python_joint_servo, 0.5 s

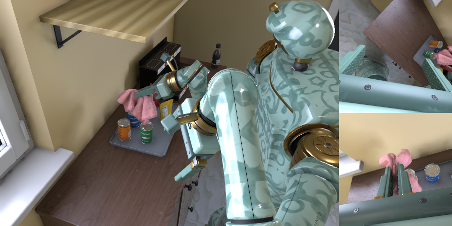R joints 41 -4 -31 128 26 -133 -96, 540 -106 1044, 87 -8 -49, -20 -96 -18, 11. L joints 99 63 -42 129 -130 137 36, 403 257 1159, 40 -18 -90, 29 -91 31, 110. Torso joints 273. Base. Camera 407 684 1609, 3 -78 -63, -100 -8 5
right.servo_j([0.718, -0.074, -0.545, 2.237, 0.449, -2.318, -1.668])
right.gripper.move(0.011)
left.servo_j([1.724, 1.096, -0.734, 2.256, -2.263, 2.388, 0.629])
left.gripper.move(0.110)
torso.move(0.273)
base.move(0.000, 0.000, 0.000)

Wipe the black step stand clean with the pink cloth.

right.servo_j([0.693, 0.017, -0.296, 2.361, 0.451, -2.401, -1.684])
right.gripper.move(0.006)
left.servo_j([1.725, 1.096, -0.735, 2.256, -2.264, 2.389, 0.629])
